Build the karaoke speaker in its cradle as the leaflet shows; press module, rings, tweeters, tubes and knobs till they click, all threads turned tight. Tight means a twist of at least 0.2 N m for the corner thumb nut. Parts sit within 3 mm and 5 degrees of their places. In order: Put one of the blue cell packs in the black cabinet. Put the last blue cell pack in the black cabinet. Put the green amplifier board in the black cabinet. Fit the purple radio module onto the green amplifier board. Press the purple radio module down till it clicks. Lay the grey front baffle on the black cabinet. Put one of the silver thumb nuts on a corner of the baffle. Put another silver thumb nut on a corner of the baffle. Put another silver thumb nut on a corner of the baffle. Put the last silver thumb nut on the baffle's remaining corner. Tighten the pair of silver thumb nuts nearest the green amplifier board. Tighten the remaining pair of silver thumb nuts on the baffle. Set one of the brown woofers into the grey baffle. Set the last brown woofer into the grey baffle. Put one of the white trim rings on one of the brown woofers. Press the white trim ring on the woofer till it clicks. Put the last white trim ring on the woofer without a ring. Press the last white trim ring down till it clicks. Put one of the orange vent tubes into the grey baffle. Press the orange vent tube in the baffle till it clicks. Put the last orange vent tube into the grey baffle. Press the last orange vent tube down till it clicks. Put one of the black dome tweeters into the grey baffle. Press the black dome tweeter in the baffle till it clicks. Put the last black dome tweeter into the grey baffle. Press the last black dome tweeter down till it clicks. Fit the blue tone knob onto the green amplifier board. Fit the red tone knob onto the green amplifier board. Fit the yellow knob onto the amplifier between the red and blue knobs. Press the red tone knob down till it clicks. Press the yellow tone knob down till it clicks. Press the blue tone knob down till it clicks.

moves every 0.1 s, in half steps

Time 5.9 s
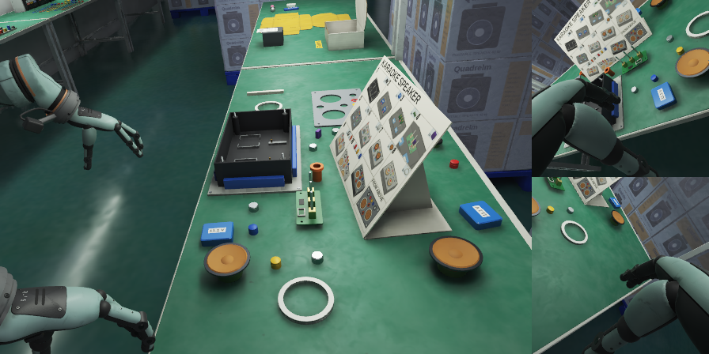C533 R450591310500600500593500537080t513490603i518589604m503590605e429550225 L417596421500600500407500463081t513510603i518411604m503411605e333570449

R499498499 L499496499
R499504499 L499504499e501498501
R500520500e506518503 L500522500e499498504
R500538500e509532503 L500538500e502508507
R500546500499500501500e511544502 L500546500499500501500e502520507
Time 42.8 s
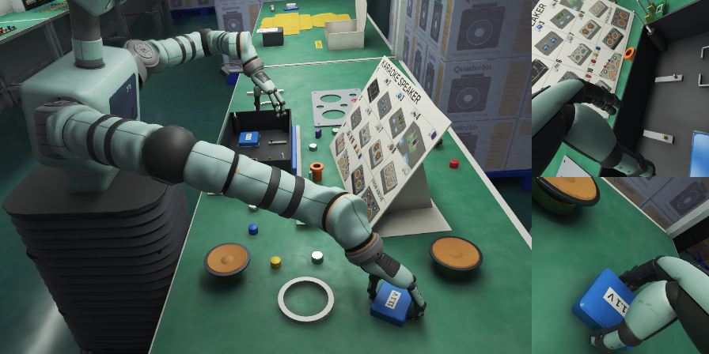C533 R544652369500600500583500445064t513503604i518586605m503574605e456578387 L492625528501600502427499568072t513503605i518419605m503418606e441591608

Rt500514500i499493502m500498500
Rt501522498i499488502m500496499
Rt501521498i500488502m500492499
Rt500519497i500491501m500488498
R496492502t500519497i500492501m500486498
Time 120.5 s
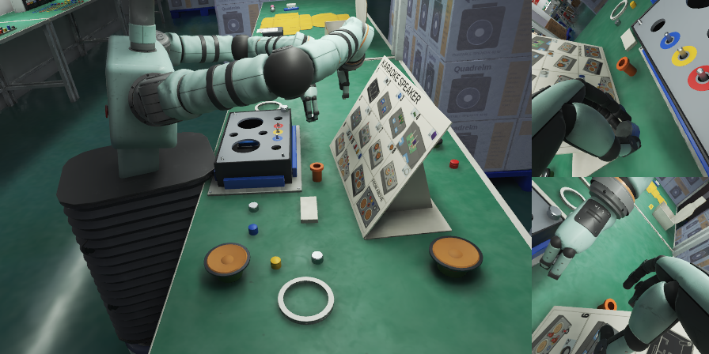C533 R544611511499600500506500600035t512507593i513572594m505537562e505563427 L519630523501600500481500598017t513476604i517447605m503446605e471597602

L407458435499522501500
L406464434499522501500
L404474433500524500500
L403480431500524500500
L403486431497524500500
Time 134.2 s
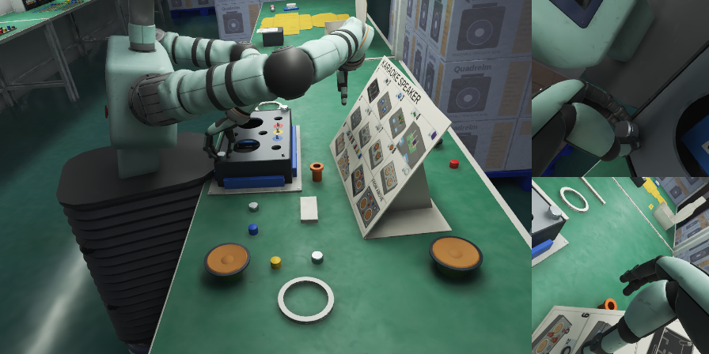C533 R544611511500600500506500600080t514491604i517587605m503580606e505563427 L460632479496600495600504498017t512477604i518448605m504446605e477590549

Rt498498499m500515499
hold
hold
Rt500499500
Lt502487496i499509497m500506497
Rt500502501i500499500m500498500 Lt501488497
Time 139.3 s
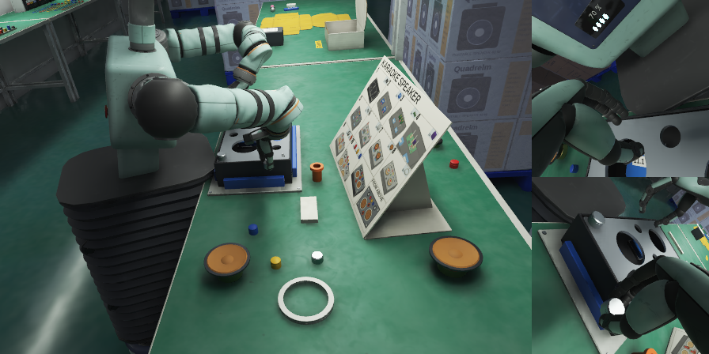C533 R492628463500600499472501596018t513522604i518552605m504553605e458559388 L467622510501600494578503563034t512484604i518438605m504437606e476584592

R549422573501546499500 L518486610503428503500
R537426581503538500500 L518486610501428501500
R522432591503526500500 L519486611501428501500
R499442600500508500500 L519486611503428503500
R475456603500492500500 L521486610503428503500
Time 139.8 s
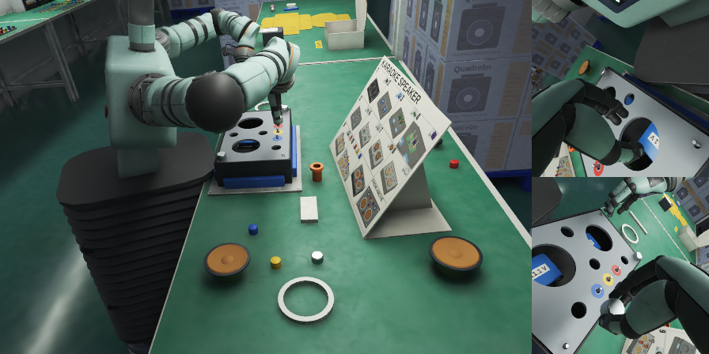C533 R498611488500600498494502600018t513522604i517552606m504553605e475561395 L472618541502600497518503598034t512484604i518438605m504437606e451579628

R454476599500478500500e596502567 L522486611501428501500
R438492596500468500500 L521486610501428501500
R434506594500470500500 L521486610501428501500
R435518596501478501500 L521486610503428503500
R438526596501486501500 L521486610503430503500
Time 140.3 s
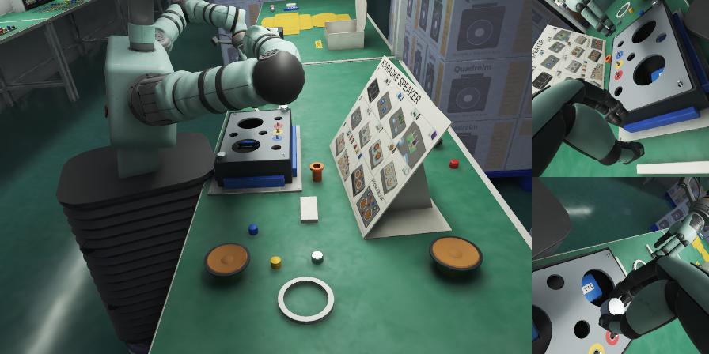C533 R481612515500600497471503596018t513522604i517552606m504553605e500562419 L478615572502600499450502587034t512484604i518438605m504437606e417570643

R442532594 L521486610501430501500
R445536594503500500500 L519484608501428501500
R449540592503506500500 L521484607501428501500
R452542589503510500500 L521486604501430501500
R458542584503512500500 L519488597501434501500
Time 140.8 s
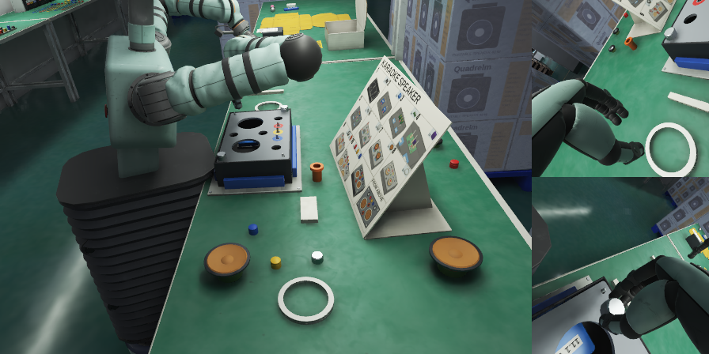C533 R467623541500600497474503597018t513522604i517552606m504553605e512565455 L484612602500600499407501536034t512484604i518438605m504437606e397562642

R467534565501510501500 L514490576500448500500
R477524545501508501500 L510490551500464500500
R491512522501506499500 L507492525503480500500
R497502503
hold
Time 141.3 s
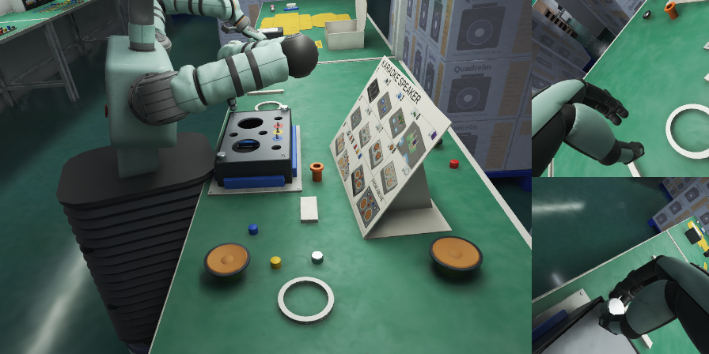C533 R463628549500600497479503598018t513522604i517552606m504553605e512569470 L486611612500600499401500513034t512484604i518438605m504437606e394561641

hold
hold
hold
L498498496
R501496496
hold
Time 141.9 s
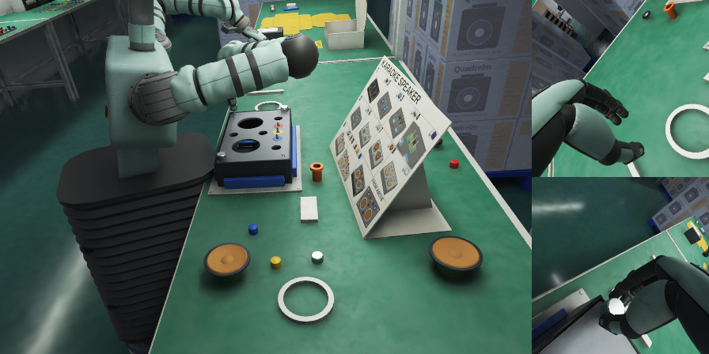C533 R464628549500600497479503598018t513522604i517552606m504553605e512569469 L486611612500600500401500513034t512484604i518438605m504437606e394561641

L498496496
hold
R499498499
R498502496503500503500
R500506492504500507500
R501508490504500507500
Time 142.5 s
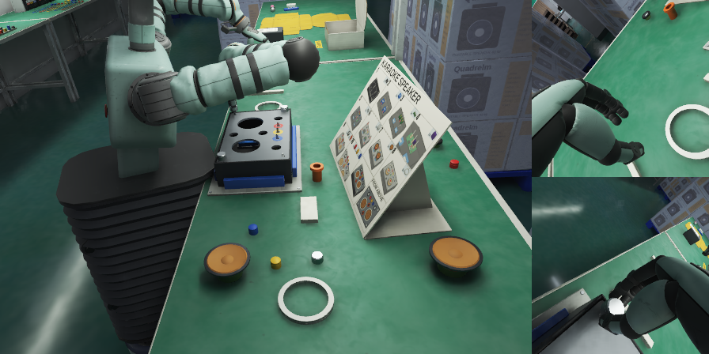C533 R464629549497600499479500598018t513522604i517552606m504553605e513571467 L486611612500600500401500514034t512484604i518438605m504437606e394561641

R500508494
R500508497
R499508499
R499506499
Rt500512497i500491497m500497499
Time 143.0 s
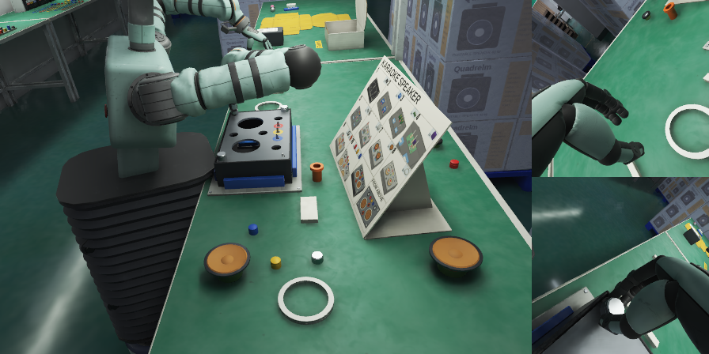C533 R464631549496600500479499598018t513522604i517552606m504553605e513574467 L486611612500600500401500513034t512484604i518438605m504437606e394561641

Rt500513497
Ri500490496m500496499
Ri499490497
R500498497500510500500
R500498497499528501500
R500500497499552501500
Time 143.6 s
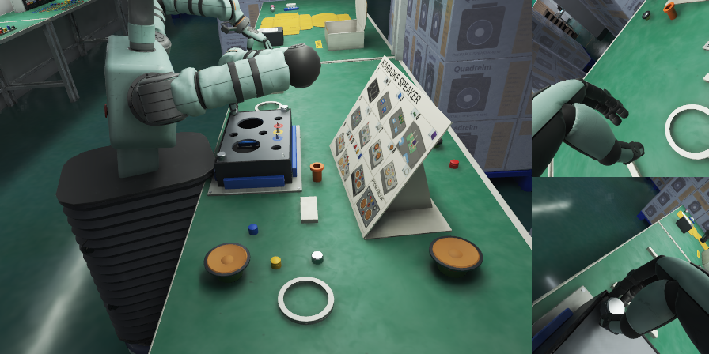C533 R464631549495600500494500600017t513523604i518553606m503553605e513574467 L486611612500600500401500513034t512484604i518438605m504437606e394561641

R500500497499578499500
R500498497499592499500
R500500497500596500500
R500500497500596500500
R500498497500596500500
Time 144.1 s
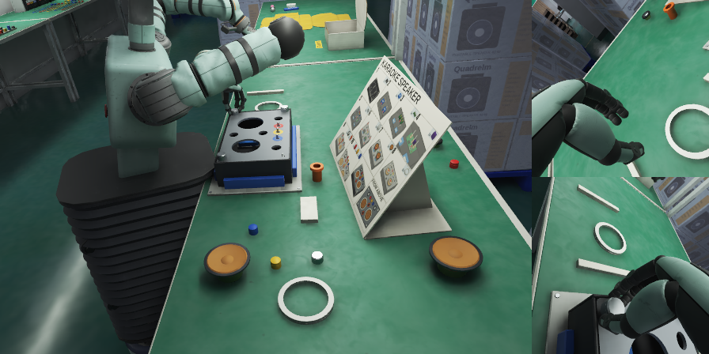C533 R464631549496600503573501569017t513523605i518552606m503553605e506563486 L486611612500600500401500513034t512484604i518438605m504437606e394561641

R501498496501574499500
R500498494500536497500
hold
Ri499491497m500497499
Rt501514496i499490497m500496499
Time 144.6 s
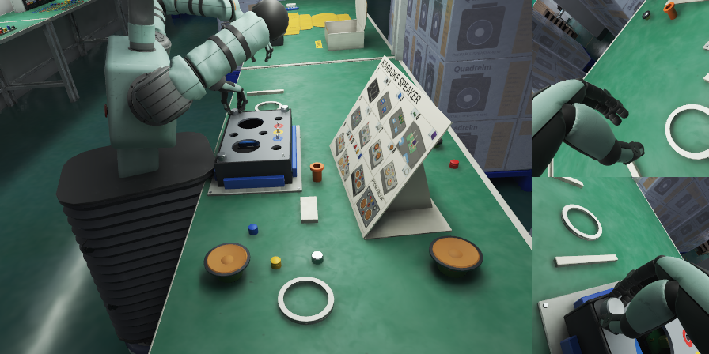C533 R465631549498600504587499548017t513522605i518552606m503553605e498554496 L486611612500600500401500514034t512484604i518438605m504437606e394561641

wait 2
Rt500507498i500495498m500498499
Rt500499500i500499500m500500499
Rt500499500i500501500m500501500
Rt500499500i500502500m500502500
Rt500498500i500502500m500502500
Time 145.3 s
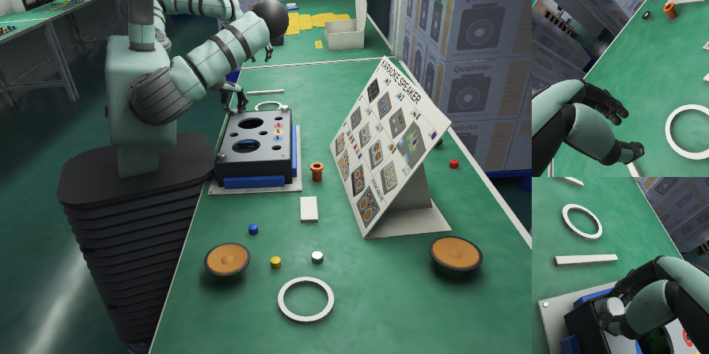C533 R465631548498600504587500549021t513521605i519555606m503555605e498554496 L486611612500600500401500514034t512484604i518438605m504437606e394561641

R499498499t500497500i500502500m500503500
R499498499t500494500i499509499m500507500
Rt500497500i499507499
hold
Ri500501500
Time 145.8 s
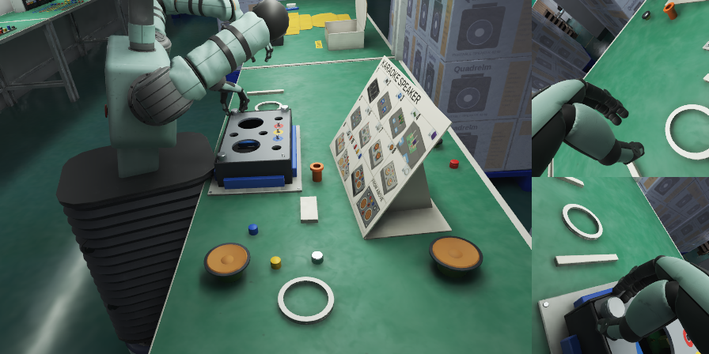C533 R465631549498600504587500549033t513516605i518562605m503562605e498554496 L486611612500600500401500514034t512484604i518438605m504437606e394561641

R499490499
R499478499
R497470497
R498470496
R498476496
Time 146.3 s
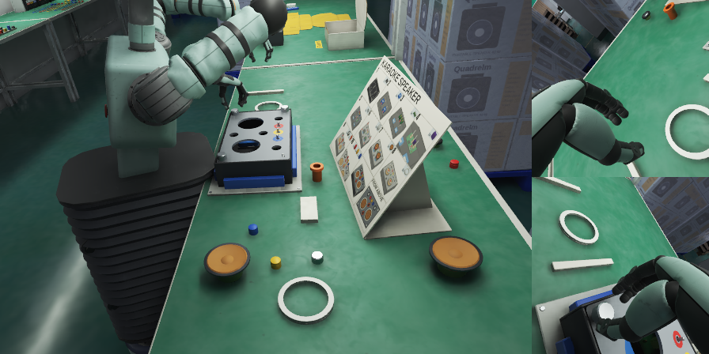C533 R464626548498600504587500549033t513516605i518562605m503562605e497550494 L486611612500600500401500514034t512484604i518438605m504437606e394561641

hold
R499496499
hold
hold
R518486484501504501500t500495500i500505500m500506500
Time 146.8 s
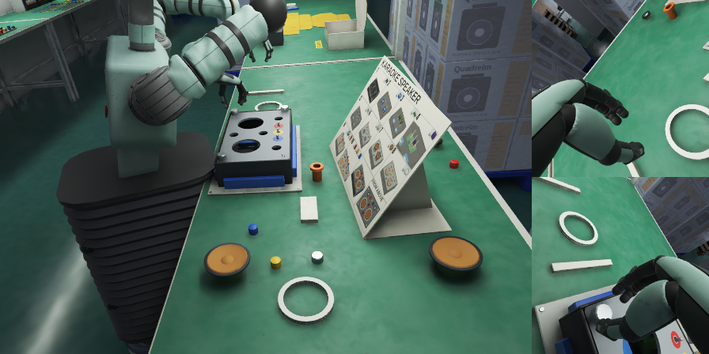C533 R465625548498600504588500548033t513516605i518563605m503562605e497549494 L486611612500600500401500514034t512484604i518438605m504437606e394561641

R541476467500510500500t500492500i500508500m500509500
R562466451500516500500
R579456442500520500500
R587452436500522500500t500498500e522492392
R588452435499522499500
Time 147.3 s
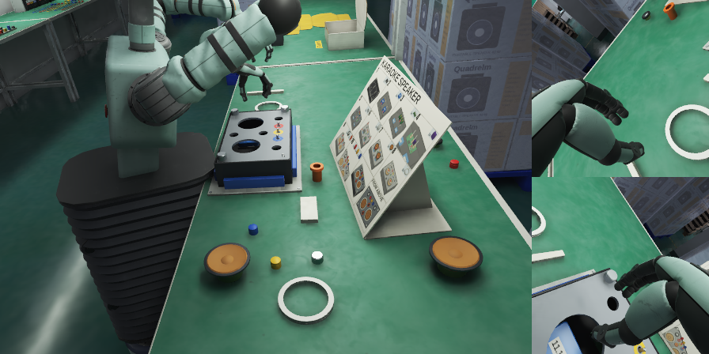C533 R483616536498600505594500535049t513509605i518570605m503571605e504545470 L486611612500600500401500514034t512484604i518438605m504437606e394561641

R591454435499520499500
R592456433499520499500
R592460433499518499500
R595464433499514499500
R597470434499510499500
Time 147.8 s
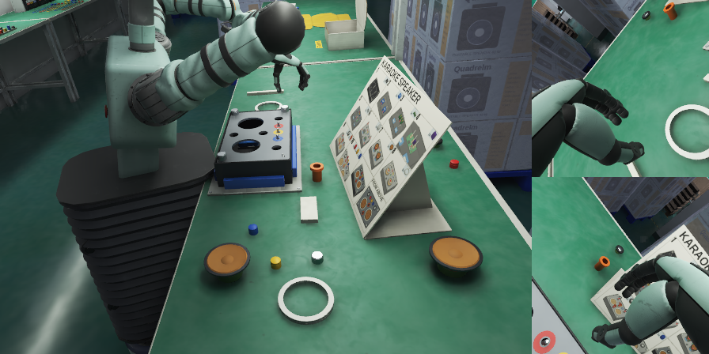C533 R512604517499600504598501518050t513508605i518570605m503571605e503546440 L486611612500600500401501514034t512484604i518438605m504437606e394561641

R597480434
R596496439499496499500
R589514446499484499500
R566540455500470497500
R542564460498462496500
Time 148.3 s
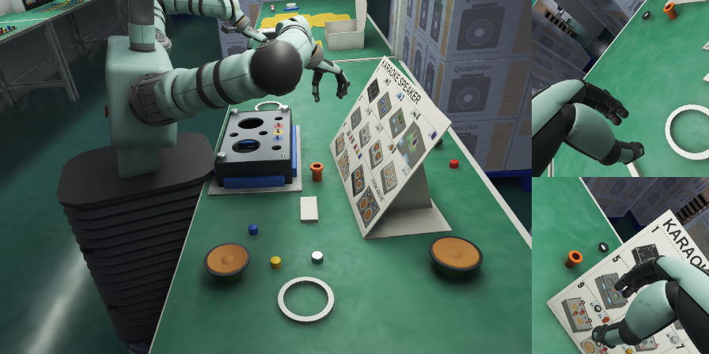C533 R535609502498600503595501532050t513508605i518570605m503571605e500558420 L486611612500600500401500514034t512484604i518438605m504437606e394561641

R516572441497470497500
R497566418499486499500
R484554400501500499500
R476546393500512500500
R472540389497520500500
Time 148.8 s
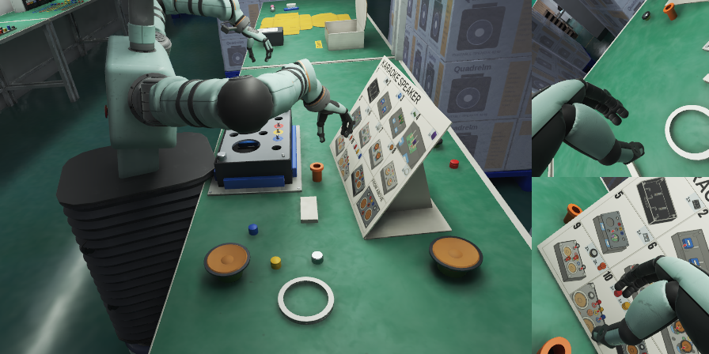C533 R533626477499600502593500536050t513508605i518570605m503571605e486566401 L486611612500600500401501514034t512484604i518438605m504437606e394561641

R472534389497524500500
R471530391499526501500
R468526388499528501500
R466522387499530499500
R466522387499532499500
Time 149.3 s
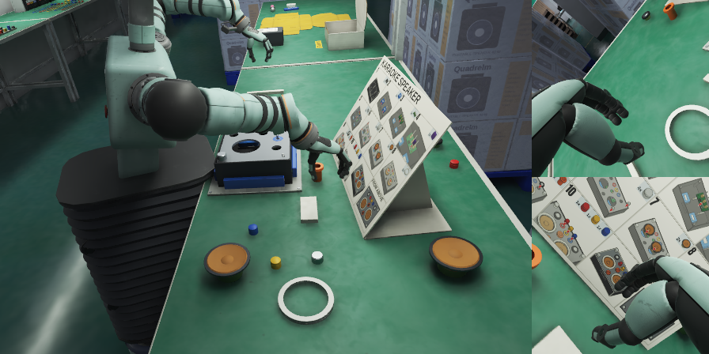C533 R525634446501600502599499510050t513508605i518570605m503571605e461560389 L486611612500600500401500514034t512484604i518438605m504437606e394561641

R468522388499534501500
R468520388499534501500e430482493
R466518387499534501500
R465518388499534501500
R466518389497534500500
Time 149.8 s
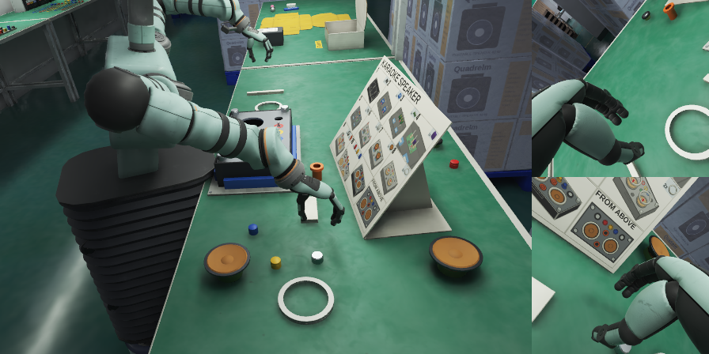C533 R516641414500600501597500478050t513508605i518570605m503571605e442554388 L486611612500600500401500514034t512484604i518438605m504437606e394561641

R468516396497532500500
R473512417499526501500
R481508441499518501500
R490502469e491504497
R497498492e494506497
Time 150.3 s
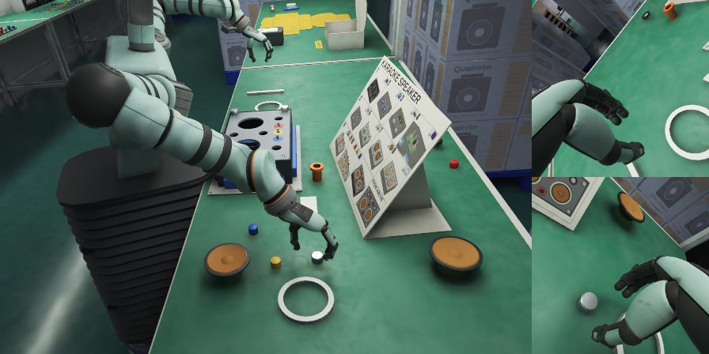C533 R511644398500600501592500461050t513508605i518570605m503571605e435552389 L486611612500600500401500514034t512484604i518438605m504437606e394561641

R497498500500502500500e501502499
hold
hold
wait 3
R499496501
hold
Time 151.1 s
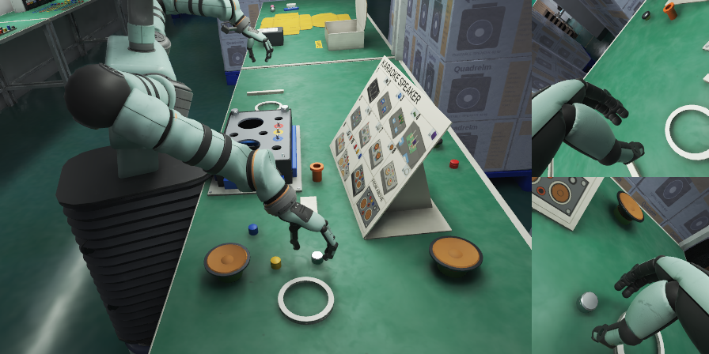C533 R511644398500600501592501461050t513508605i518570605m503571605e435552389 L486611612500600500401500514034t512484604i518438605m504437606e394561641

hold
hold
R508512512499500499500t500505500i500495500m500495500
R516526523
R515534519t500505500i500495500m500495500
R507536510t500504500i500495500m500495500
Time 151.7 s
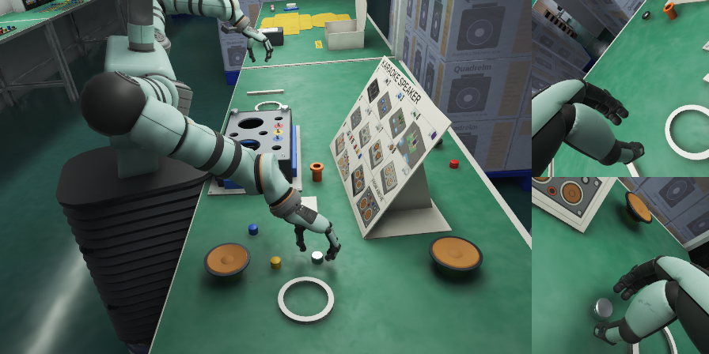C533 R514649401500600500592500461041t513513605i518566605m503566605e441556387 L486611612500600500401500514034t512484604i518438605m504437606e394562641

R502520504t500504500i500495500m500495500
R499504501t500504500i500495500m500495500
Rt500504500i500495500m500495500
R497496500t500504500i500495500m500495500
Rt500505500i500495500m500495500
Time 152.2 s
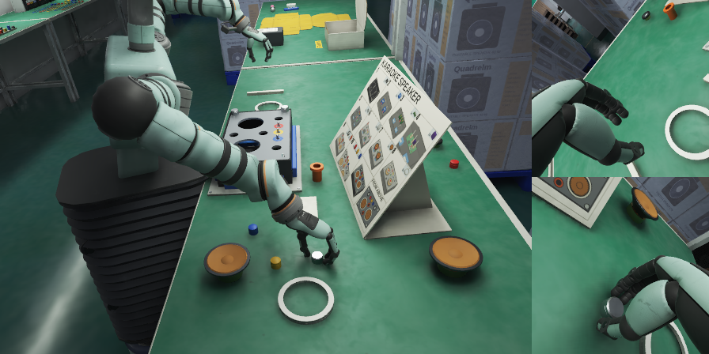C533 R514652402500600500592500461027t513518605i518558605m503558605e444557387 L486611612500600500401500514034t512484604i518438605m504437606e394561641

Rt500505500i500495500m500495500
Rt500505500i500495500m500495500
Rt499500500i500495500m500495500
Rt500503499i500498499m500500499
Rt500509497i500496498m501499499
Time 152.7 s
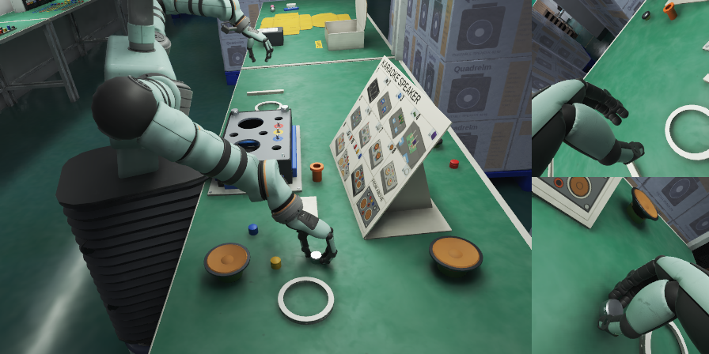C533 R514652402500600500592500461020t513520605i518553606m503553605e444557387 L486611612500600500401500514034t512484604i518438605m504437606e394561641

Rt501516496i499494498m501498499
Rt501515496i499492498m500496499
R499494501500498500500m500495498
R497474506500494500500t501512497i500491497m500494498
R496452519499488499500
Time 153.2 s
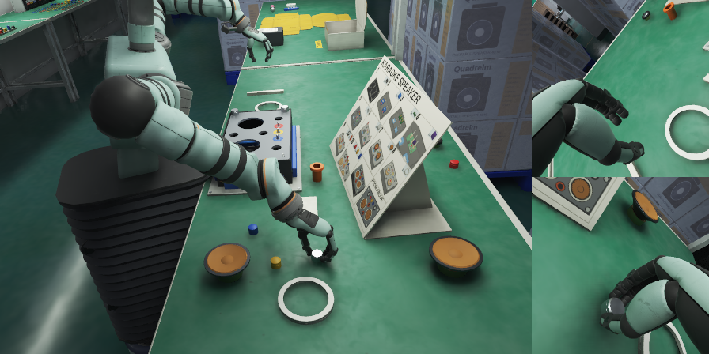C533 R514650402500600500593500463017t513524604i518553605m503554605e442556387 L486611612500600500401500514034t512484604i518438605m504437606e394561641

R498454555499468499500
R499466589500446500500
R500474609500432500500
R501478619500426500500e525502499
R501480622500424500500
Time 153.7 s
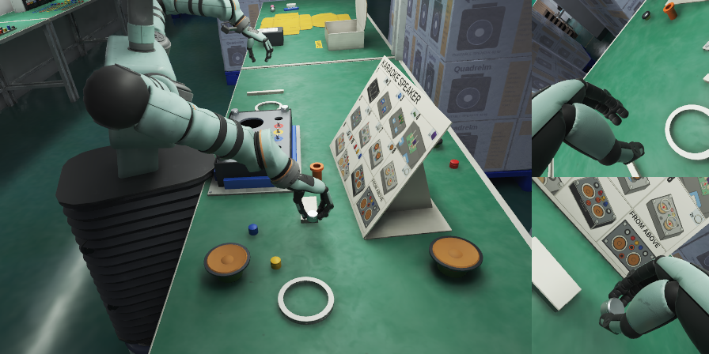C533 R514641426501600498599500513017t513523604i518552605m503554605e442554388 L486611612500600500401500513034t512484604i518438605m504437606e394561641

R499478622501422499500
R499480622501422499500
R500480623501424499500
R500478623501424499500
R500478623503424500500
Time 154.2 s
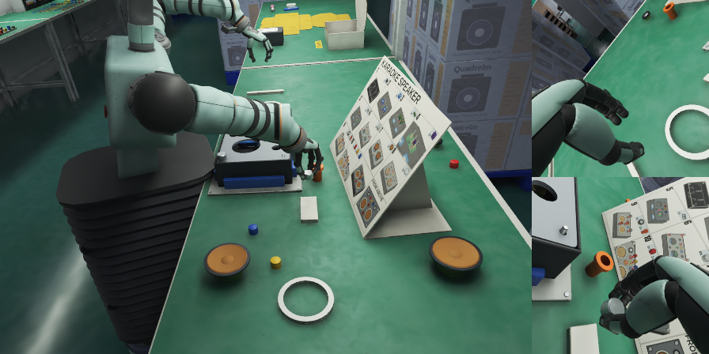C533 R514636460502600499566499576017t513523604i518552605m503554605e460559389 L486611612500600500401500513034t512484604i518438605m504437606e394561641

R500478623503424500500
R499478622501424499500t502513496
R499478622501424499500e614550563
R499478622503424500500e615542582
R498478619501426499500
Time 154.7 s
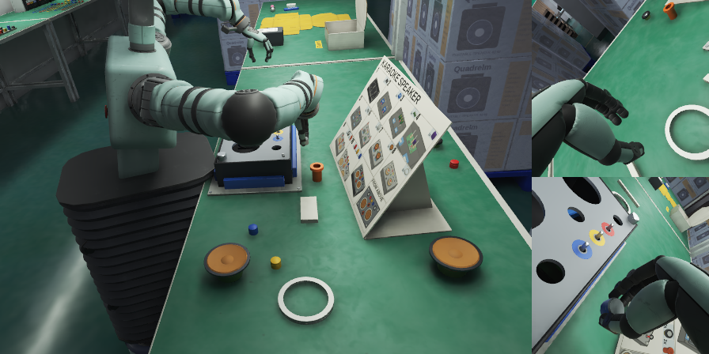C533 R515631494502600501498499600017t513523604i518552605m503553605e490573403 L486611612500600500401500513034t512484604i518438605m504437606e394561641

R498480610501430499500
R497484588503444500500
R498486561503462500500
R498490531501480499500
hold
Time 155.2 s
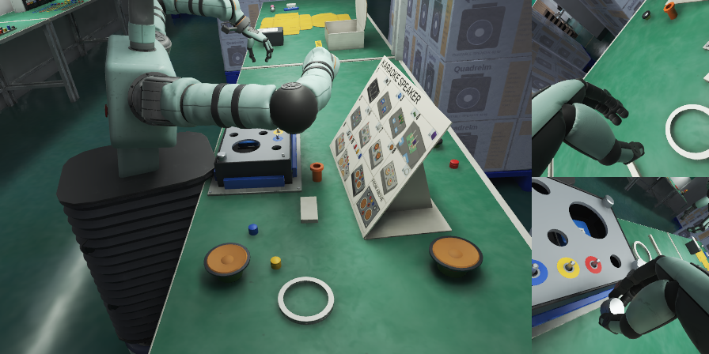C533 R514627515502600503454498589017t514523604i518552605m503553605e506579425 L486611612500600500401500513034t512484604i518438605m504437606e394561641

hold
hold
hold
hold
hold
R498498496
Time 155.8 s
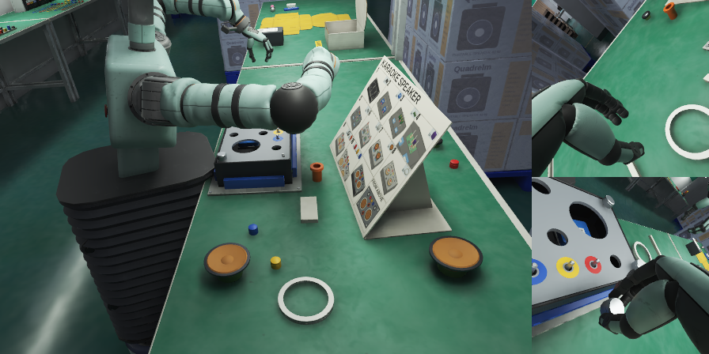C533 R514627515502600503454498589017t514523604i518552605m503553605e506579425 L486611612500600500401500513034t512484604i518438605m504437606e394561641

hold
hold
R499498499
hold
B498497500
B491489500
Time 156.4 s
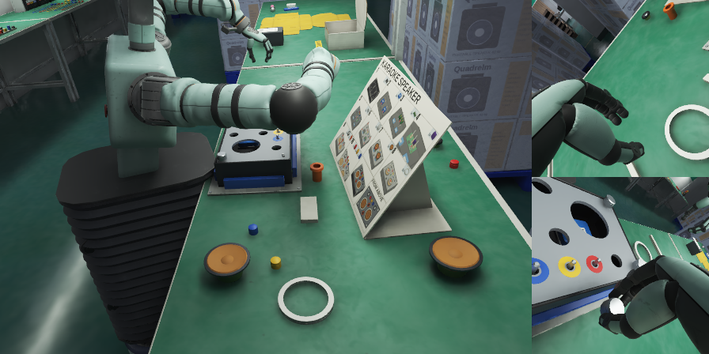C533 R514628514502600503454499589017t514523604i518552605m503553605e506580424 L486612611500600499401500514034t512484604i518438605m504437606e394561641

L497494494500500500500 B482477500
B474466500
B469459500
B466456500
B467457500
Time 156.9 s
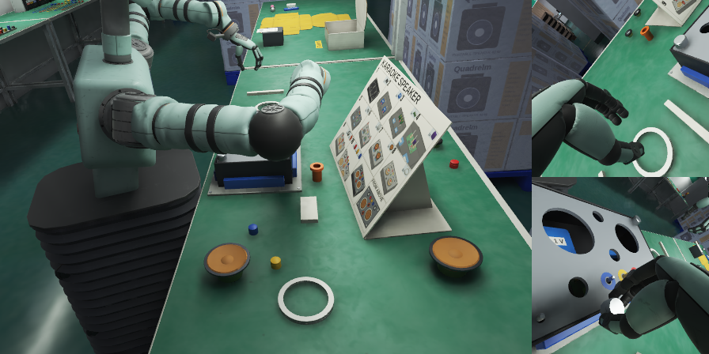C533 R505627488502600503454498589017t514523604i518552605m503553605e497579401 L476610585500600500401500514034t512484604i518438605m504437606e385561619

B471462500
B477471500
B485481500
hold
hold
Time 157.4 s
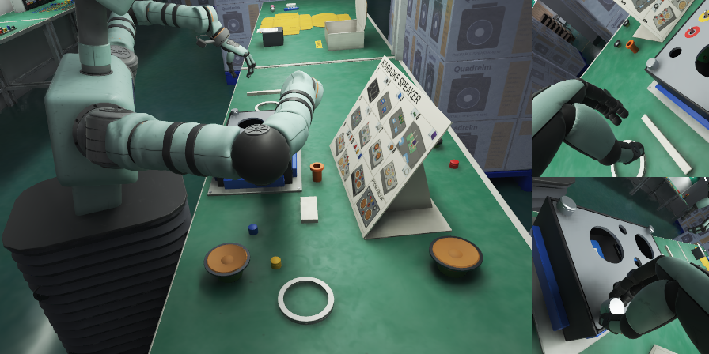C533 R500627475502600503454498589017t514523604i518552605m503553605e492580386 L472610572500600500401500513034t512484604i518438605m504437606e380561602

hold
hold
hold
hold
hold
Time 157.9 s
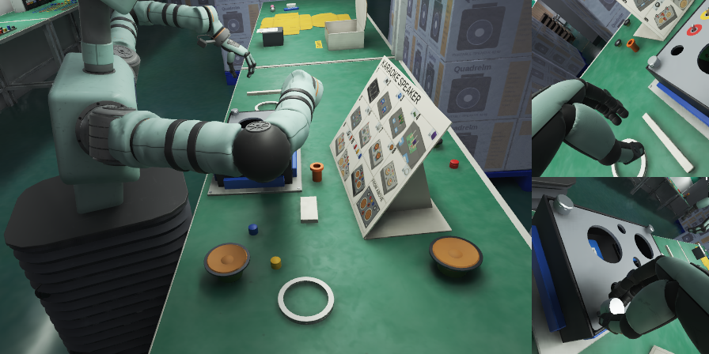C533 R500627476502600503454498589017t514523604i518552605m503553605e492579386 L472611573500600500401500513034t512484604i518438605m504437606e379561603

hold
hold
hold
R498494496500500503500
R500492494500500506500
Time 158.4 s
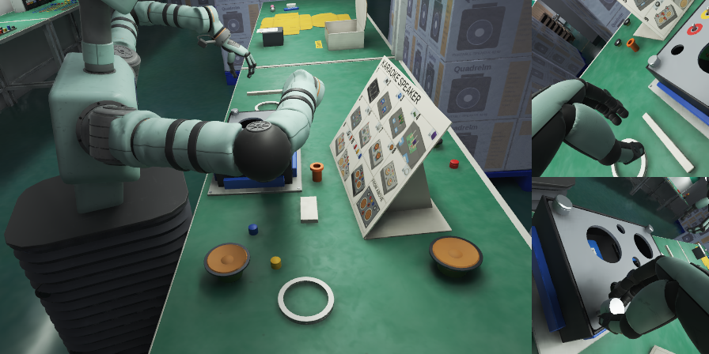C533 R500627476500600503454498589017t514523604i518552605m503553605e492579386 L472611573500600499401500513034t512484604i518438605m504437606e379561603

hold
R499496499
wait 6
R497498497
hold
hold
hold
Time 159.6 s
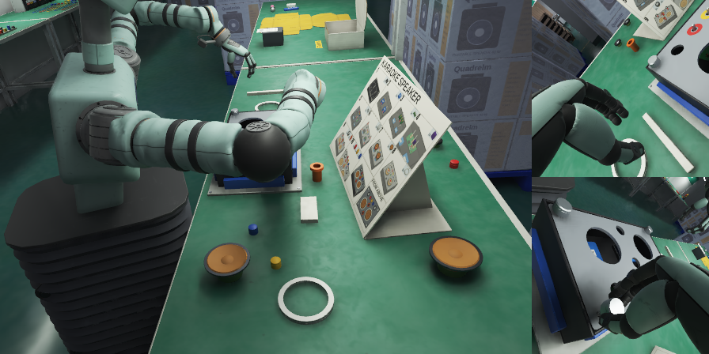C533 R500627476499600503454497589017t514523604i518552605m503553605e492580386 L472611573500600499401500513034t512484604i518438605m504437606e379561603

R497504500499500501500
R494512500t501513497m500494497
R496512499
R499510499499500499500
R499508499
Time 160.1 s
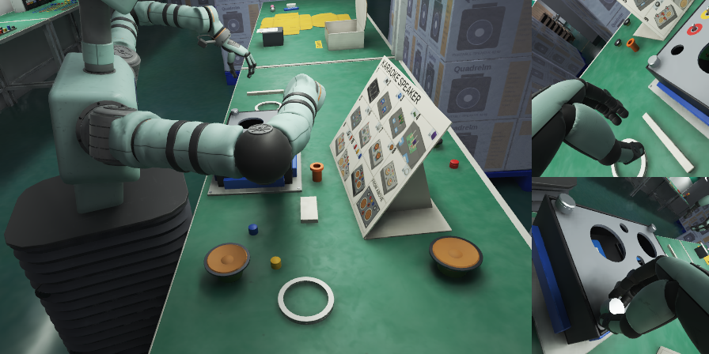C533 R500630476499600502454498589017t514523605i518552605m503553604e492581386 L472611573500600499401500513034t512484604i518438605m504437606e379561603

R499506499
hold
hold
hold
R499496499500520500500
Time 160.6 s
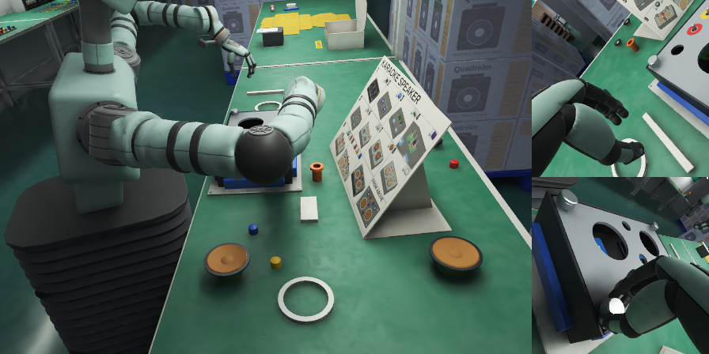C533 R500631476499600501454498589017t514523605i518552605m503553604e492582386 L472611573500600499401500513034t512484604i518438605m504437606e379561603

R499498499500544500500
R499498499500570500500
R499498499499592499500
R499498499500600500500
R499498499500600500500
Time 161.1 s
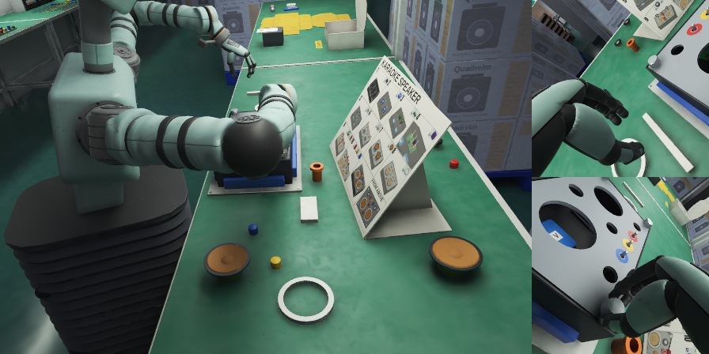C533 R500631476500600501522499598017t513523604i518552605m503553605e489574381 L472611573500600499401500513034t512484604i518438605m504437606e379561603

R499498499501604499500
R500498500501606499500
R500498500501606499500
R500498500500606497500
R500498500499606499500e528458614
